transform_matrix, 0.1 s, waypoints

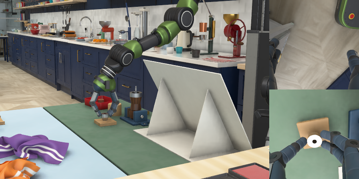R 697 -385 847, 0 0 -100, -87 49 0, 25, tips 0 -22 146, 12 20 147, -12 20 147. L 477 221 770, 0 0 -100, -100 0 0, 126, tips 0 75 145, 12 -74 147, -12 -74 147. Base. Camera 1747 592 1204, -77 -61 -18, -62 79 0
right matrix: -0.493 -0.870 -0.001 0.697 -0.870 0.493 -0.001 -0.385 0.002 0.000 -1.000 0.847; gripper: 0.025; thumb: 0.000 -0.022 0.146; index: 0.012 0.020 0.147; middle: -0.012 0.020 0.147
left matrix: 0.000 -1.000 -0.002 0.477 -1.000 0.000 0.001 0.221 -0.001 0.002 -1.000 0.770; gripper: 0.126; thumb: 0.000 0.075 0.145; index: 0.012 -0.074 0.147; middle: -0.012 -0.074 0.147
base: 0.000 0.000 0.000

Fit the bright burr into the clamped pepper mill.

right matrix: -0.505 -0.863 0.002 0.697 -0.863 0.505 0.000 -0.385 -0.001 -0.002 -1.000 0.847; gripper: 0.007; thumb: 0.000 -0.013 0.143; index: 0.012 0.012 0.145; middle: -0.012 0.011 0.145
left matrix: 0.000 -1.000 -0.001 0.477 -1.000 0.000 0.000 0.221 0.000 0.001 -1.000 0.770
